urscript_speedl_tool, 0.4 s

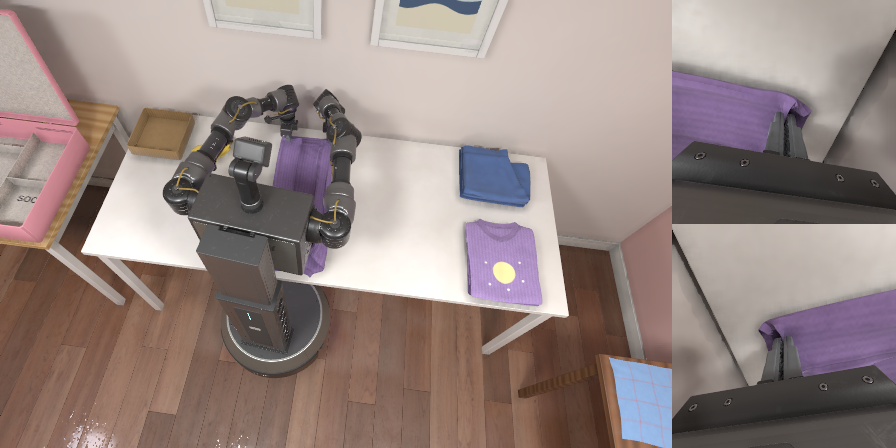R 44 1525 1269, 1 100 0, -11 0 -99, 3. L -157 1526 1286, 0 100 0, 11 0 99, 4. Base. Camera 2344, 3 88 48, 100 -4 0

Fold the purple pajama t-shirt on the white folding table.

speedl(in_tool([-0.001, 0.015, -0.046, -0.02, -0.02, 0.00]), a=5) # right
rq_move(246) # right
speedl(in_tool([-0.003, -0.010, -0.049, 0.02, 0.00, 0.00]), a=5) # left
rq_move(254) # left
set_base([0.000, 0.000, 0.000])
